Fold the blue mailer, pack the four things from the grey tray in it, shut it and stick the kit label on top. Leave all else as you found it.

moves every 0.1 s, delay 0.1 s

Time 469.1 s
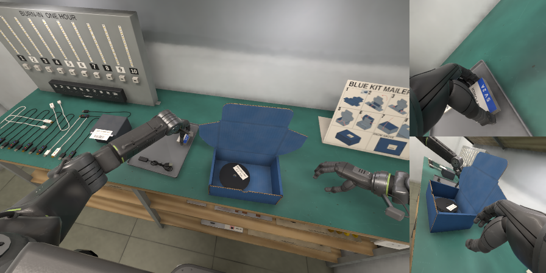C550 R587630312460591512445466577034t513516605i518563605m504563605r489564602l477565592e622575220 L476658382500600500474500403069t513503604i518422606m503421605r490420602l476418589e423600302 E512550

Lt500490501i500500501m500501500r500503500l500505502
Lt500482501i500506501m500503500r500504500
Lt500475500i499512501m500505500r500503500
Lm501507500
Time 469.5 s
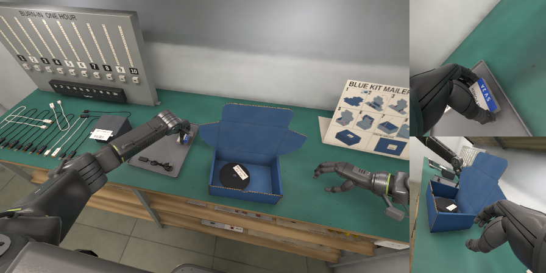C550 R587630312460591512445466577034t513516605i518563605m504563605r489564602l477565592e622575220 L476658382500600500474500403066t514501604i518422606m503422605r489422602l477424591e423600302 E512550

Lm501508499
Lt499478499i500510500r501504500
hold
Lt498478499
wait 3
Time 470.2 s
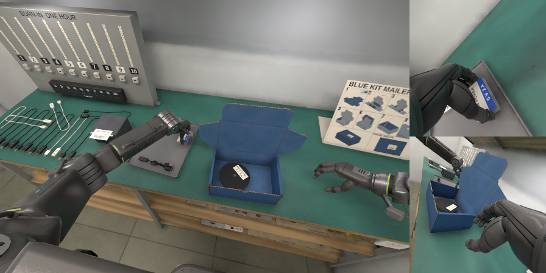C550 R587630312460591512445466577034t513516605i518563605m504563605r489564602l477565592e622575220 L476658382500600500474500403065t513500604i518422606m503422605r490422602l477424592e423600302 E512550

hold
L499498499
L499493499
L499486499
L499476499e493490505
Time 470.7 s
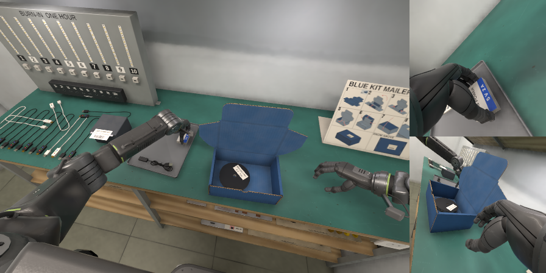C550 R587630312460591512445466577034t513516605i518563605m504563605r489564602l477565592e622575220 L476657382500600500474500403065t513500604i518423606m503422605r490422602l477424592e423600302 E512550

L500469499
L499474499
L499484499
hold
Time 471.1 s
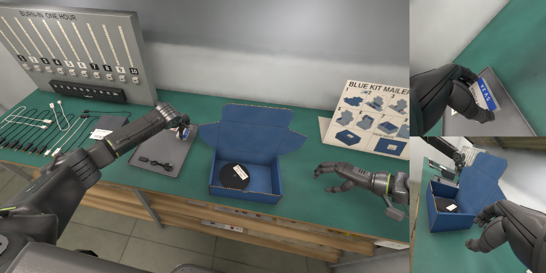C550 R587630312460591512445466577034t513516605i518563605m504563605r489564602l477565592e622575220 L476649382500600500474500403065t513500604i518423606m503422605r490422602l477424592e420597303 E512550

hold
hold
hold
L493494482
L487488464500501500500
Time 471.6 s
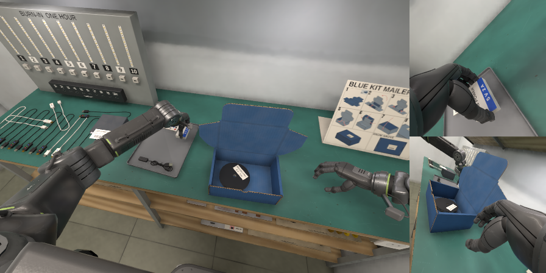C550 R587630312460591512445466577034t513516605i518563605m504563605r489564602l477565592e622575220 L476648382500600500474500403065t513500604i518423606m503422605r490422602l477424592e420596303 E512550

L481483447
L478480439500502500500
L477479436500502500500
L479479435499503500500
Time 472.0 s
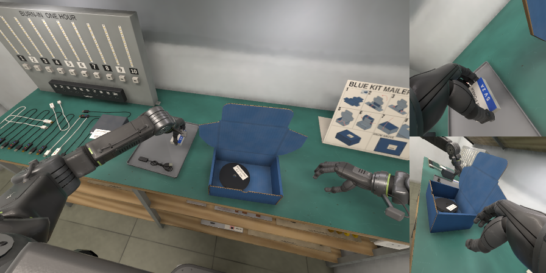C550 R587630311460591512445466576034t513516605i518563605m504563605r489564602l477565592e622575220 L472643368500600501473501404065t513500604i518423606m503422605r490422602l477424592e407596296 E512550

L486480434499504500500e459481472
L497481434499505500500e469483478
L516484440499507500500e487494489
L535487447499508500500e506508500
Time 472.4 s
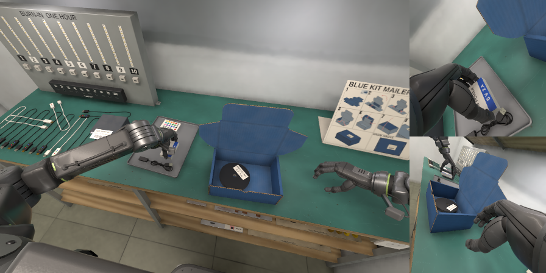C550 R587630312460591512445466576034t513516605i518563605m504563605r489564602l477565592e623575220 L467637348500600501470501405065t513500604i518423606m503422605r490422602l477424592e394591286 E512550

L551491458499509500500t500478500m500508500r500505500
L561494467499508500500e538524521
L566496476499507500500e547517532
L569497483499506500500e551501545
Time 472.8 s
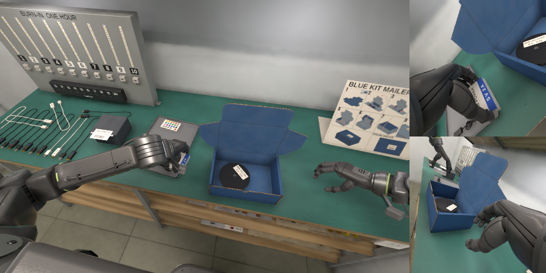C550 R587630312460591512445466577034t513516605i518563605m504563605r489564602l477565592e623575221 L480633333500600501461501408065t513500605i518423606m503422605r489422602l477424592e398595288 E512550

L569499489500505500500e555485553
L569500493500504500500e559476554
L569501495500503500500e564474548
L569500496500503499500e568473541
